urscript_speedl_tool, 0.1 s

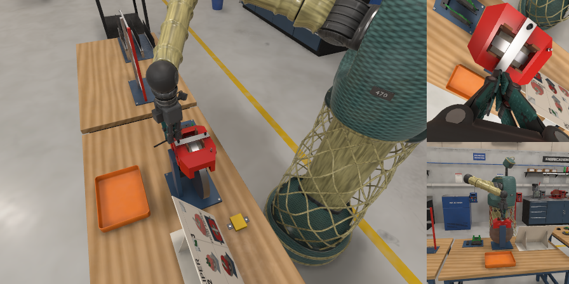R -135 577 577, 1 100 1, 62 0 -78, 4. Base. Camera 944, 1 72 69, 100 -1 0

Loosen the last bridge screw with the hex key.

speedl(in_tool([0.002, 0.035, -0.001, -0.03, 0.01, -1.96]), a=5)
rq_move(255)
set_base([0.000, 0.000, 0.00])
